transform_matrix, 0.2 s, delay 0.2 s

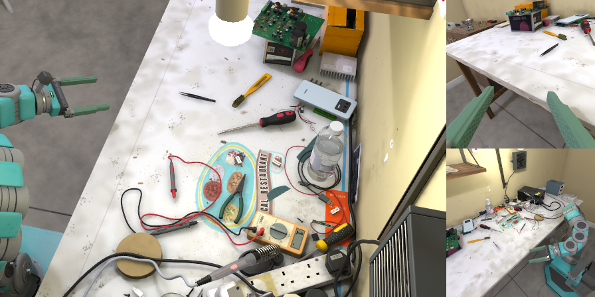R 210 440 816, 66 66 -35, 62 -75 -25, 80. Camera 667 -314 1690, -9 59 -80, 98 19 4
matrix: 0.430 0.616 0.660 0.210 0.051 -0.747 0.663 0.440 0.901 -0.251 -0.353 0.816; gripper: 0.080

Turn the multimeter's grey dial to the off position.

matrix: 0.262 0.809 0.526 0.240 0.190 -0.578 0.794 0.448 0.946 -0.108 -0.305 0.831
